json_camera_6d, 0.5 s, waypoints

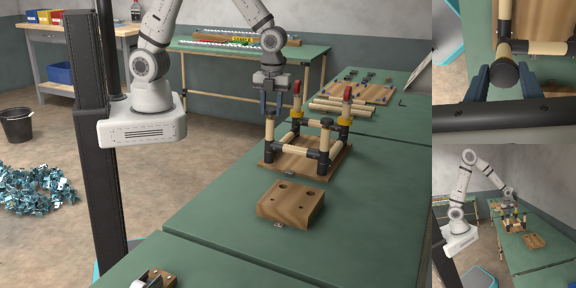R 174 -105 1279, 2 91 41, 92 14 -36, 38. Base. Camera 614, -2 -91 -40
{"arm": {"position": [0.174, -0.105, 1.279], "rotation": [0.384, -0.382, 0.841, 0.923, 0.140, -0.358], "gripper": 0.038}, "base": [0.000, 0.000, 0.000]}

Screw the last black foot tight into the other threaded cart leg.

{"arm": {"position": [0.174, -0.103, 1.278], "rotation": [0.999, -0.024, 0.037, 0.043, 0.409, -0.912], "gripper": 0.030}, "base": [0.000, 0.000, 0.000]}
